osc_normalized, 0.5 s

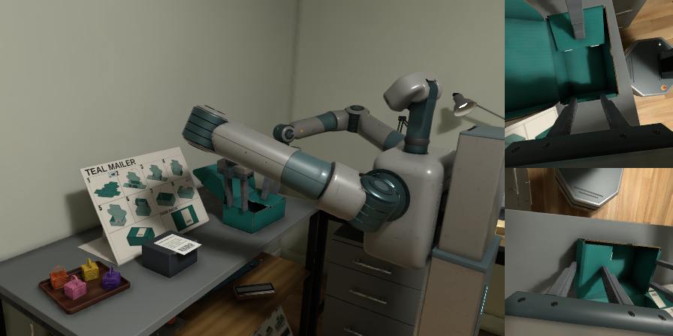R 598 -86 854, 2 26 -96, -3 96 26, 59. L 593 109 872, 1 -15 -99, -100 -3 0, 56. Camera -251 1096 1369, 60 -75 -27, -77 -63 5

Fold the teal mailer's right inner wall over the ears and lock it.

[0.004, -0.004, -0.187, -0.296, -0.499, -0.053, 0.21, 0.000, 0.003, 0.000, 0.000, 0.000, 0.000, 0.13]
